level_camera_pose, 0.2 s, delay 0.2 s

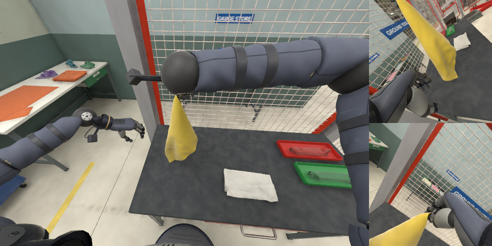R -14 246 379, 1 95 32, 4 -32 95, 0, tips 14 49 123, 23 54 127, 3 45 124, -12 47 122, -28 49 109. L -242 487 381, 16 98 6, -91 18 -37, 40, tips 15 -19 125, 21 -74 126, 4 -74 125, -13 -75 121, -27 -77 109. Base. Head 5 45. Camera 1578, 0 71 71, 100 0 0
R496562345501595532504468595000t500500500i500500500m500500500r500500500l500500500 L440622345516598506409518463040t500500500i500500500m500500500r500500500l500500500 B500500500 E500500

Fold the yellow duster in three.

R487562347497594535494465593000t506529483i496477489m502493496r500501500l500501500 L431624341517598505406518471040l499500500
